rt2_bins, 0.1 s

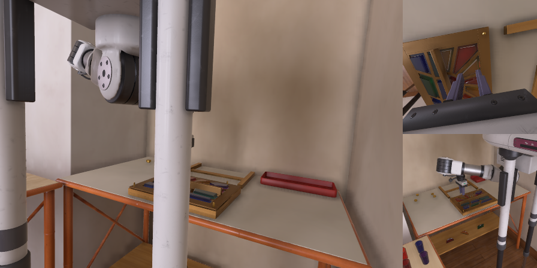R 657 51 82, 0 0 -100, 100 -9 0, 28. Base. Camera -155 -274 297, 95 29 -10, 30 -95 6

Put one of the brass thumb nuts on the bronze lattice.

0 144 138 128 128 128 132 172 128 128 128
